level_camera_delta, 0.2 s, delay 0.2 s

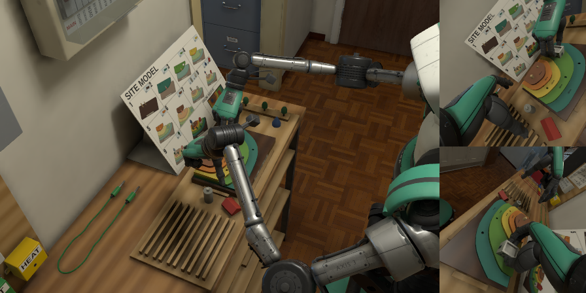R 0 896 976, -3 100 1, -43 0 -90, 27, tips 15 25 124, 24 67 125, 7 67 125, -10 42 59, -22 40 53. L -67 829 760, 1 100 -1, 66 -2 -75, 96, tips 15 12 123, 24 -106 124, 6 -106 125, -10 -40 66, -22 -39 60. Base. Camera 973, -3 70 71, 100 4 0

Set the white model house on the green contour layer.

R500500500500500500501t500499500i500501500m500501500r500500500l500500501 L500500500500500500479t500482501i500516501m500513500r500500500l500500500 B500500500
